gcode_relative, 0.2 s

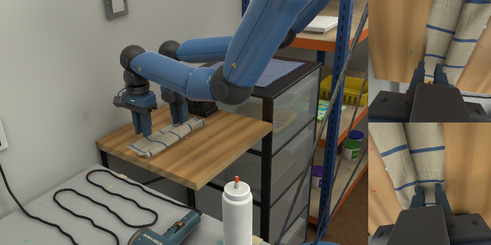R 542 46 16, -8 0 -100, 100 -5 -8, 24. L 566 194 40, 0 0 -100, -100 5 0, 22. Base. Camera -195 931 579, 57 -69 -44, -79 -60 -7

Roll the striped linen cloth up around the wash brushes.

T1 G91 G1 X3.1 Y3.6 Z11.7 A-0.4 B-1.9 C0.0 S20.5
